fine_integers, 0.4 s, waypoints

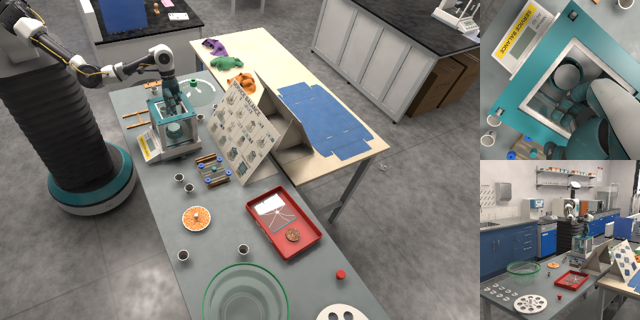R 380 -687 246, -14 -81 -58, 10 57 -82, 27, tips 15 26 124, 24 68 125, 6 68 125, -10 41 60, -22 40 55. Base. Camera -32 -1622 1123, 42 49 -76, 80 -60 6
38028,-68737,24573,-2394,-27142,14074,2712,1548,2627,12402,2353,6847,12522,618,6832,12486,-977,4144,6001,-2197,4022,5471,0,0,0

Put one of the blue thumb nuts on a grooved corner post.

38084,-68304,28888,-2413,-27148,14059,2789,1472,2584,12449,2350,6864,12521,617,6802,12481,-973,4099,6425,-2156,3965,5832,2,-17,-1
